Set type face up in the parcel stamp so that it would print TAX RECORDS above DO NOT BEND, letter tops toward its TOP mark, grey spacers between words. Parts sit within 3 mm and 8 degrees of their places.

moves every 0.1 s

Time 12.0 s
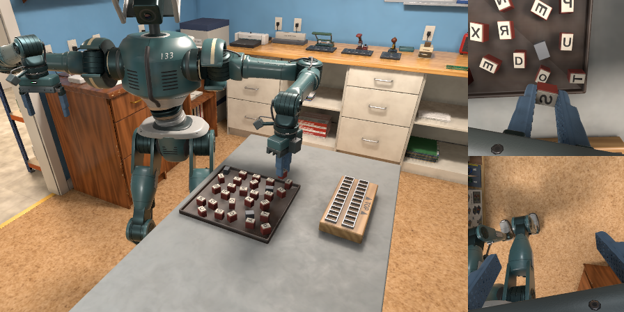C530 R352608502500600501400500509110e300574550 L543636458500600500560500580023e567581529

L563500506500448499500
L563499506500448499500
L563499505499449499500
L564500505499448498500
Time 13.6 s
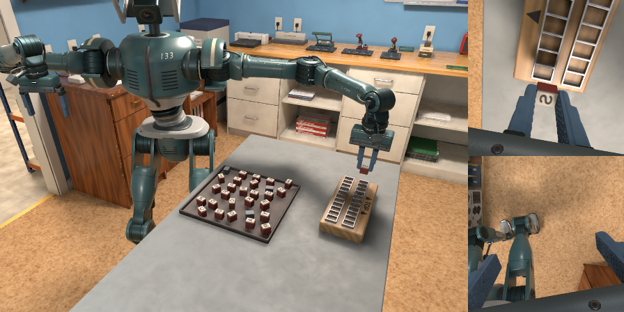C530 R352608502500600501400500509110e300574550 L604637464500600500412500547023e567581530

L501505490
L500511492
L500515497
L500516500
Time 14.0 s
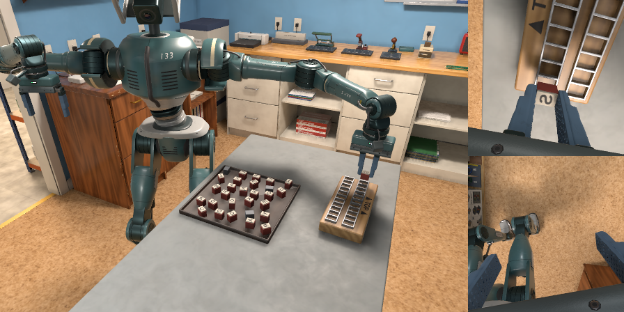C530 R352608502500600501400500508110e300574550 L604641461500600500412500547023e567582526

L500514500
L500512500
L500509500
hold
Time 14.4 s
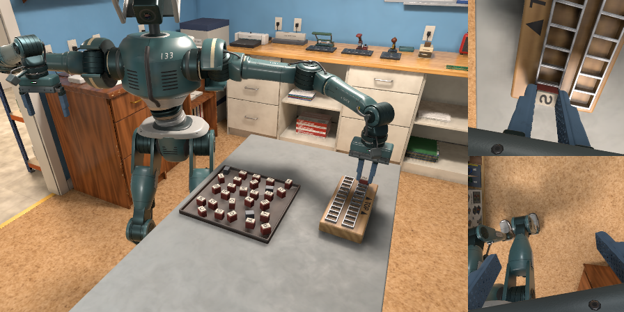C530 R352608502500600501400500508110e300574550 L604645461500600500412500547023e566583526

L500503500
hold
hold
L500501500
hold
hold
hold
L500500500
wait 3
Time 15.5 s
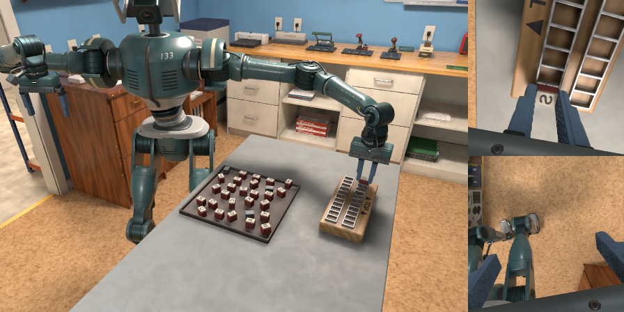C530 R352608502500600501400500509110e300574550 L604645461500600500412500547023e566583526

L500500500500500500510
L500500500500500500509
hold
hold
L500499500
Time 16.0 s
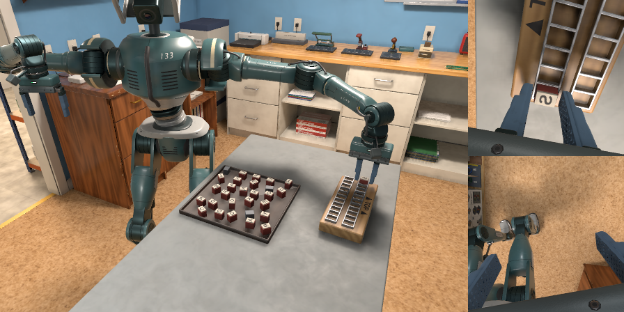C530 R352608502500600501400500509110e300574550 L604645461500600500412500547032e566583526

L500495500
L499490500
L497485500500501500500
L490484501500504500500
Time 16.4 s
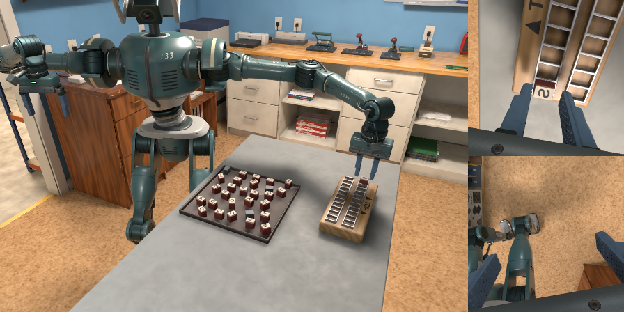C530 R352608502500600501400500509110e300574550 L603641461500600500413500548032e567582527

L476490504500509500500
L460497508500515500500
L446500511500520500500
L436500513500524501500
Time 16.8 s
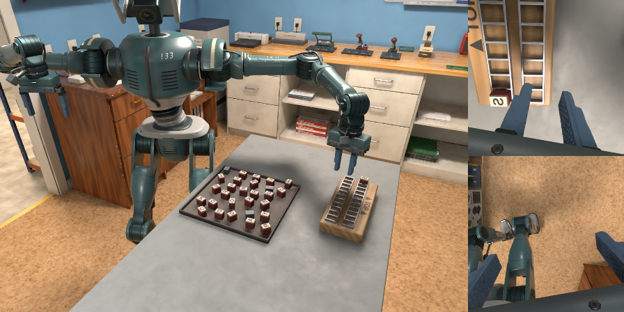C530 R352608502500600501400500509110e300574550 L584639465501600500426501568032e568578537

L431500513501525501500
L429500513501526501500
L430500513500526501500
L431500513500526502500
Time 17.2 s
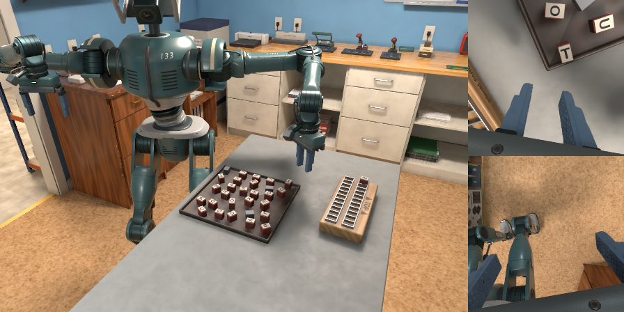C530 R352608502500600501400500509110e300574550 L555639470501600499457501590032e569574543

L431500513501526502500
L431500513501525501500
L430501513501525501500
L430501512500526501500
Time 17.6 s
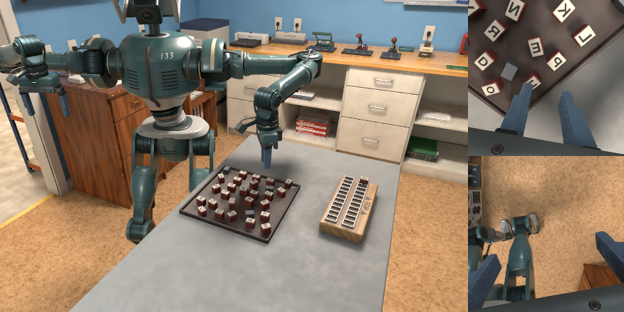C530 R352608502500600501400500509110e300574550 L525639476501600500493500600032e569577538

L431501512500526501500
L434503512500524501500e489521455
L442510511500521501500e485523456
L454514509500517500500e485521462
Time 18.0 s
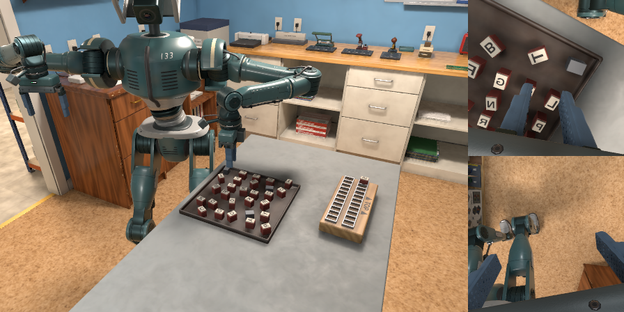C530 R352608502500600501400500509110e300574550 L499642480501600499527500596032e564586520

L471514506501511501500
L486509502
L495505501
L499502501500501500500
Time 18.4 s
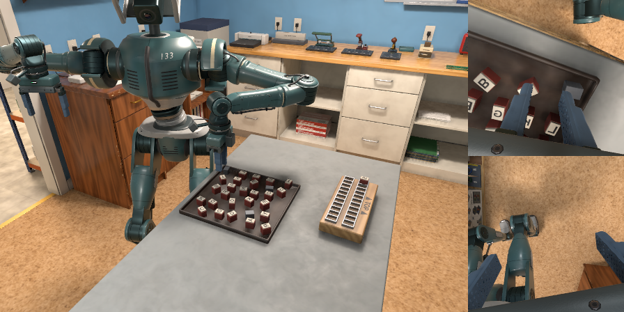C530 R352608502500600501400500508110e300574550 L493645481500600500533500594032e561591513

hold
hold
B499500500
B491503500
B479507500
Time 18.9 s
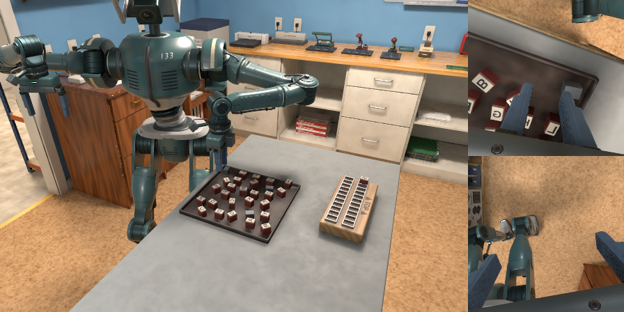C530 R353608502500600501400500509110e300574551 L494645482501600500534499594032e561591514

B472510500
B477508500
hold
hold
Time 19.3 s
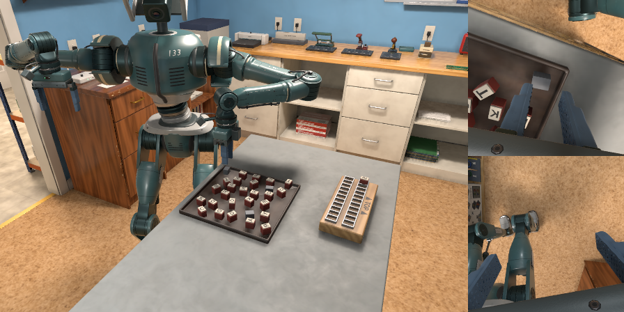C530 R357607512500600501400499508110e304574560 L498645491500600500534500594032e565591523

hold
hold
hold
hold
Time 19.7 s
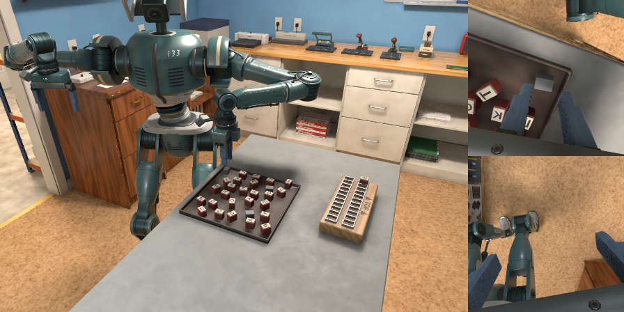C530 R357608511500600501400500509110e304574559 L497645490501600500534500594032e565591522

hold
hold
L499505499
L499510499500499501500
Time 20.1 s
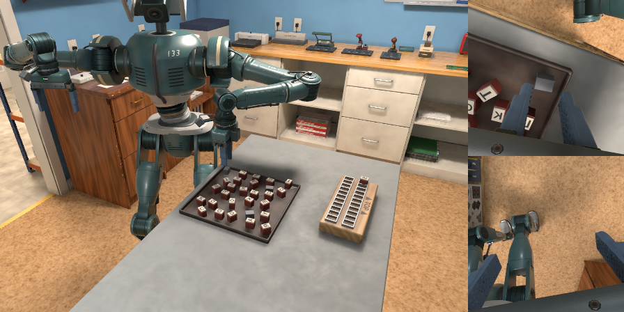C530 R356608511500600501400500509110e304574559 L497646490501600500534500594032e565591522

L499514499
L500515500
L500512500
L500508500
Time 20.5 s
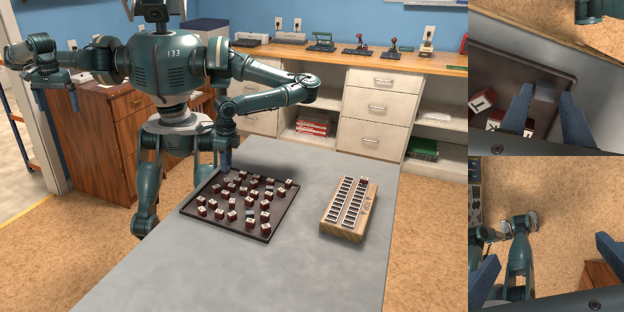C530 R357608511500600501400500509110e304575559 L497652490500600500533500594032e565593522

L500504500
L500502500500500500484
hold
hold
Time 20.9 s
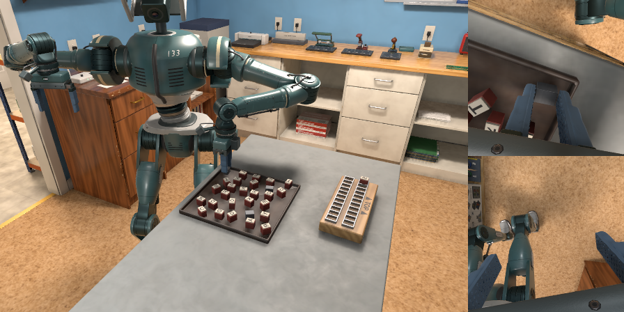C530 R356608511500600501400500509110e304574559 L497653490500600500533500594024e565593522

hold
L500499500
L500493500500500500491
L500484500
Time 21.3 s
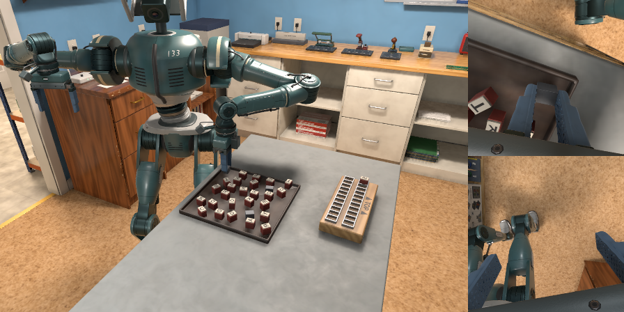C530 R357608511500600501400500509110e304575559 L497651490500600500533500594023e565593522

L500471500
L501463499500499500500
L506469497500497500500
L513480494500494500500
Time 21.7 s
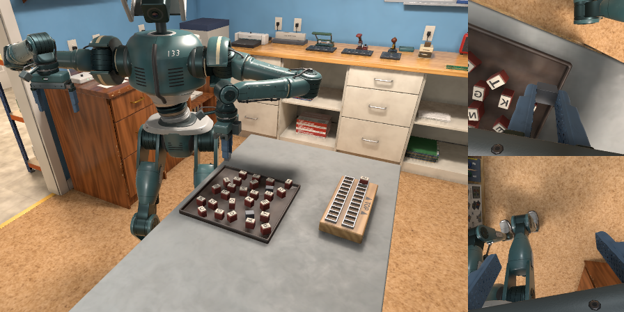C530 R356608511500600501400500509110e304574559 L499638489500600500530500595023e566589523

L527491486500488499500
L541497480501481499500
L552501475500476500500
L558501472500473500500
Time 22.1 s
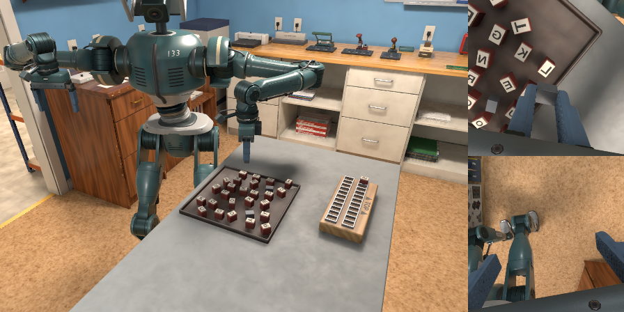C530 R357608511500600501400500508110e304575559 L517636481499600500501500600023e570584532

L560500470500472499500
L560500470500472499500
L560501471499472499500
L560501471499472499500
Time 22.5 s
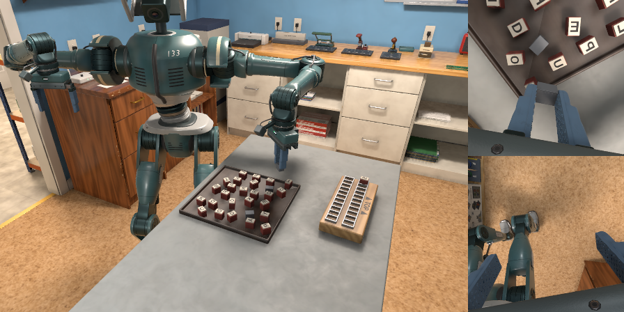C530 R356608511500600501400500509110e304575559 L543636468499600500461499592023e571582538

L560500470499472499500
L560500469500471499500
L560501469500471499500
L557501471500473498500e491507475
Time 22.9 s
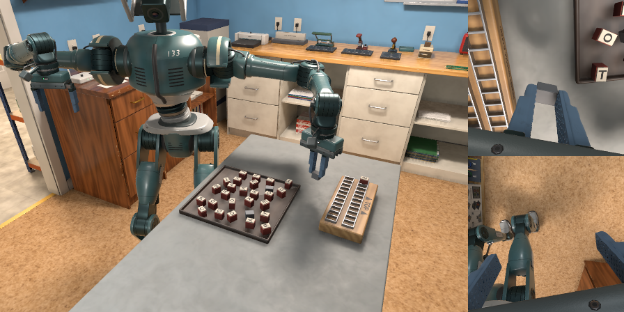C530 R357608511500600501400500509110e304575559 L569636456499600500427499568023e570584532

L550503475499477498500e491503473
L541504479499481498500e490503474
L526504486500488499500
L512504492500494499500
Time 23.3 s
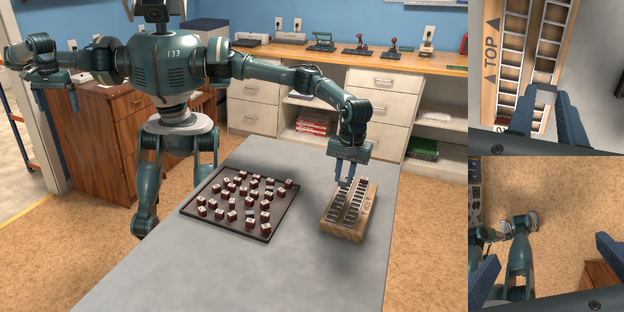C530 R357608511500600501400500509110e304575559 L584638449499600500413499549023e566586522

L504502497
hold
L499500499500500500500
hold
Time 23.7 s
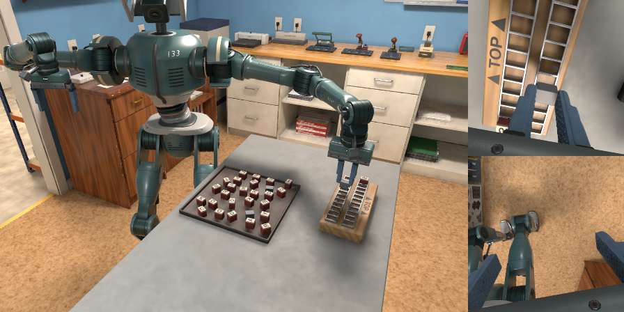C530 R356608511500600501400500509110e304575559 L584638449500600500412500548023e565586521

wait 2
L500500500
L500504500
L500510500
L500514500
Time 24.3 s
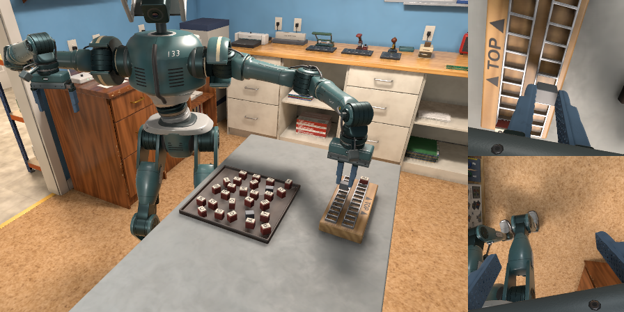C530 R356608511500600501400500509110e304575559 L584640448500600500412500548023e565587521

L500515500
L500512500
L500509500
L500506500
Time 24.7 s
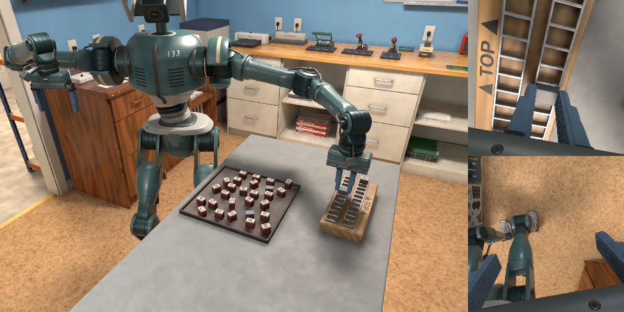C530 R356608511500600501400500508110e304575559 L584645448500600500412500548023e565588521

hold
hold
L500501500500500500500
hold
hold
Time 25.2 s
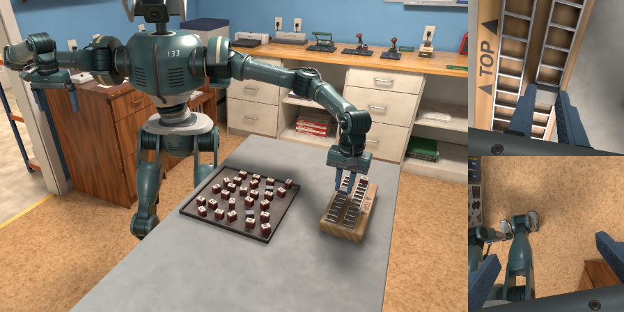C530 R356608511500600501400500509110e304575559 L584645448500600500412500548023e565588521

hold
L500500500
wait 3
L500500500500500500510
L500500500500500500509
hold
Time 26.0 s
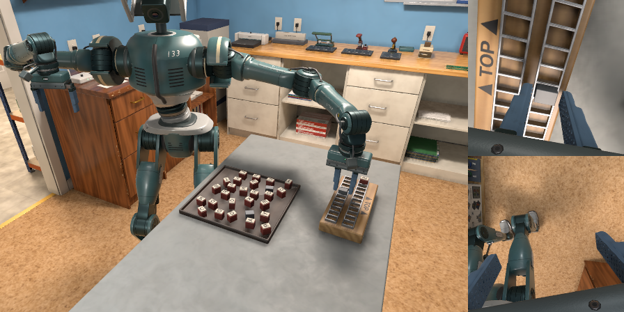C530 R356608511500600501400500509110e304575559 L584645448500600500412500548032e565588521

hold
hold
L500497500
L500493500
L498488500500499500500
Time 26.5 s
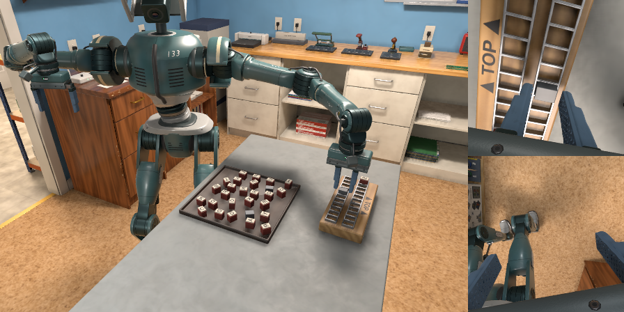C530 R357608511500600501400500509110e304575559 L584643448500600500412500547032e565588521

L495484501500498500500
L483487503500494500500
L468493505500489500500
L453499507501484500500
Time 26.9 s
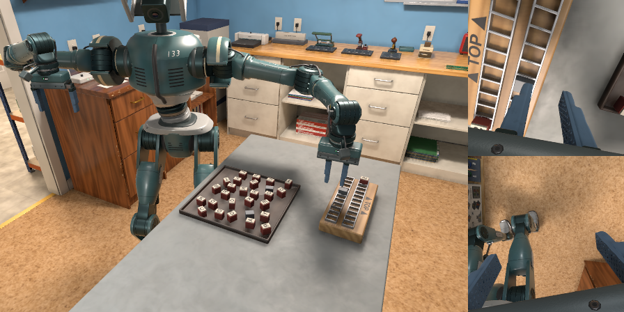C530 R357608511500600501400500509110e304575559 L574639450500600500407500537032e566586524

L441500509500480500500
L434500510500477500500
L432500511500477500500
L432501511500477500500
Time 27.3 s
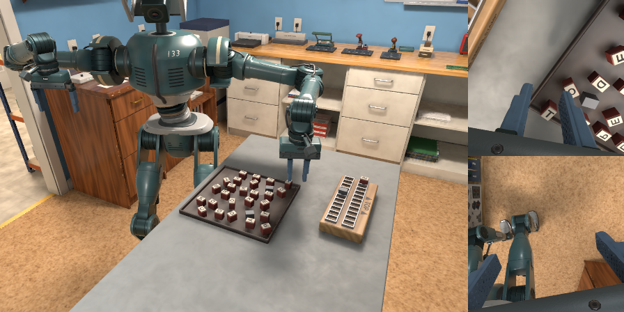C530 R356608511500600501400500509110e304575559 L547639454501600500400501505032e567587526

L431501510500476501500
L432500510500476501500
L431500511500477500500e487507476
L432501510500477500500
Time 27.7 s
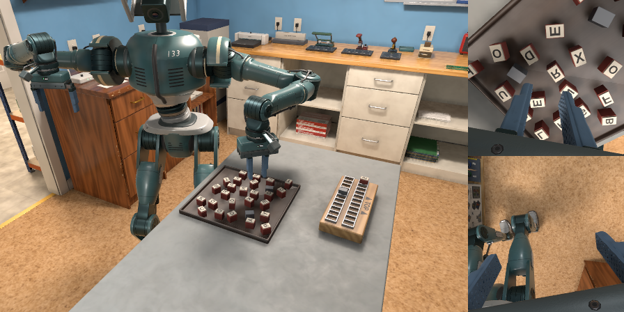C530 R357608511500600501400500509110e304575559 L517639458501600500404501471032e564590519

L432502510500477501500
L439507510500479501500
L448514508500482500500
L464516506500487500500
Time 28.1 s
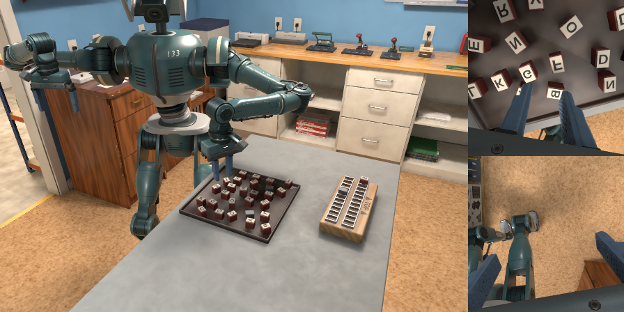C530 R356608511500600501400500509110e304575559 L493643461501600500416500446032e554596507

L480512503500492501500
L491506501
L497503501
hold
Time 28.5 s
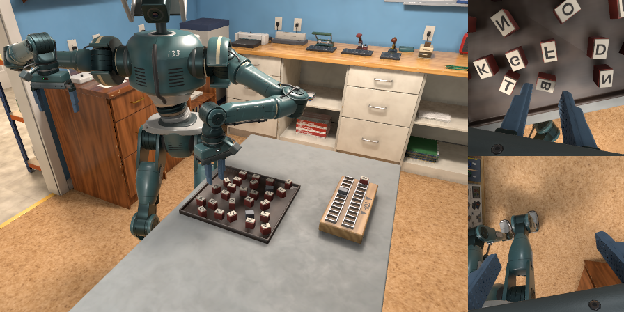C530 R356608511500600501400500508110e304575559 L490645462500600500419500441032e551598504

hold
hold
L501504499
L502510499500499500500
L502514499
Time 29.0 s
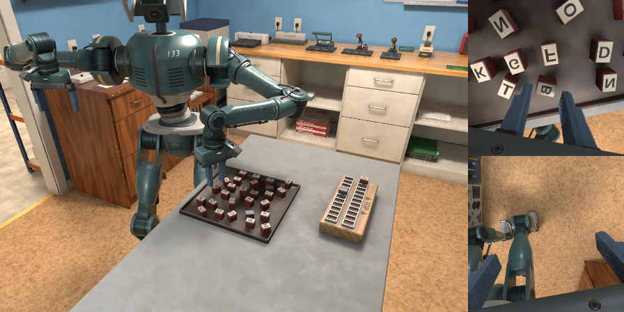C530 R356608511500600501400500509110e304575559 L490648462500600500419500441032e552599505

L501515500
L499512500
L499508500
L500504500
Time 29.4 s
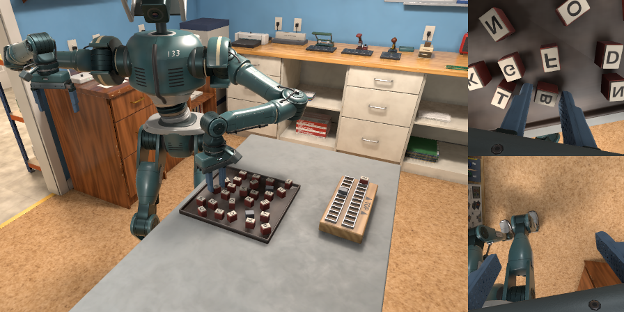C530 R356608511500600501400500509110e304575559 L490653462500600500419500441032e551601505

L500502500500500500484
hold
hold
hold
L500499500
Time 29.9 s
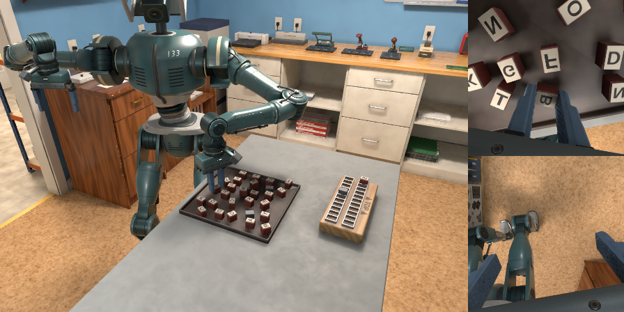C530 R356608511500600501400500509110e304575559 L490653462500600500419500441023e551601505

L500493500500500500491
L500484500
L500471500
L501463499
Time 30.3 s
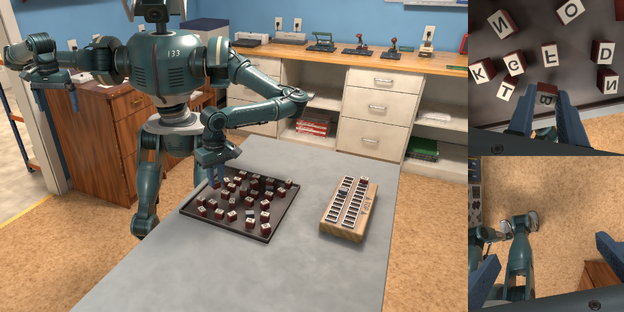C530 R357608511500600501400500509110e304575559 L490646462500600500419500441023e552599504

L507467499501502500500
L515479498501505500500
L531491497500510500500
L546497495500515500500
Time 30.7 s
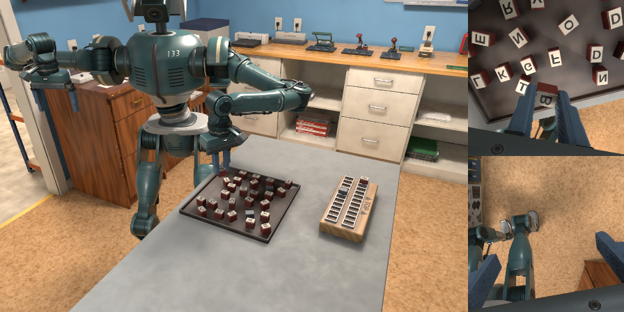C530 R356608511500600501400500509110e304575559 L497636461500600500415500448023e555594507

L557500494500519500500
L564500493500522500500
L566500493500522500500
L567500493500522499500
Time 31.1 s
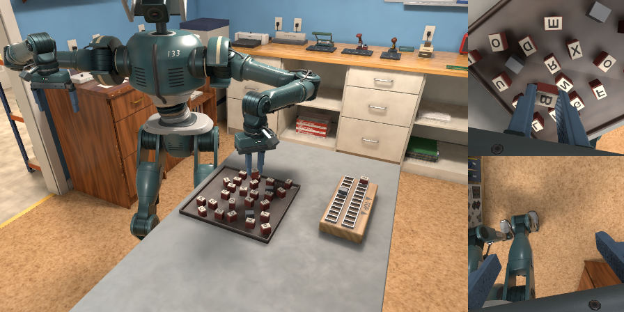C530 R357608511500600501400500509110e304575559 L523636459499600500403499475023e565589521

L568500493500523499500
L566500494500523500500
L567500493500523500500
L567500493500523500500
